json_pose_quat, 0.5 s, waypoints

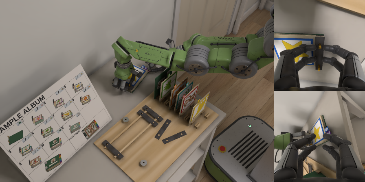R 535 378 51, 46 74 -49, -1 -54 -84, 18, tips 19 -17 146, 18 18 146, -18 17 147, -18 -17 147. L 538 531 23, 0 0 -100, -33 94 0, 16, tips 18 16 131, 18 -16 131, -18 -16 130, -18 16 130. Base. Camera -231 1064 1236, 47 -37 -80, -63 -78 -1
{"right": {"position": [0.535, 0.378, 0.051], "rotation": [0.463, -0.854, 0.119, -0.204], "gripper": 0.018, "thumb": [0.019, -0.017, 0.146], "index": [0.018, 0.018, 0.146], "middle": [-0.018, 0.017, 0.147], "ring": [-0.018, -0.017, 0.147]}, "left": {"position": [0.538, 0.531, 0.023], "rotation": [0.001, 0.170, -0.985, -0.002], "gripper": 0.016, "thumb": [0.018, 0.016, 0.131], "index": [0.018, -0.016, 0.131], "middle": [-0.018, -0.016, 0.130], "ring": [-0.018, 0.016, 0.130]}, "base": [0.000, 0.000, 0.000]}

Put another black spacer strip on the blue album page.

{"right": {"position": [0.474, 0.337, 0.086], "rotation": [0.458, -0.860, -0.031, -0.222], "gripper": 0.000, "thumb": [0.019, -0.002, 0.142], "index": [0.018, -0.002, 0.140], "middle": [-0.018, -0.003, 0.140], "ring": [-0.018, 0.004, 0.140]}, "left": {"position": [0.538, 0.531, 0.014], "rotation": [0.000, 0.170, -0.985, -0.003], "thumb": [0.018, 0.017, 0.131], "index": [0.018, -0.017, 0.131], "middle": [-0.018, -0.017, 0.130], "ring": [-0.018, 0.017, 0.131]}}
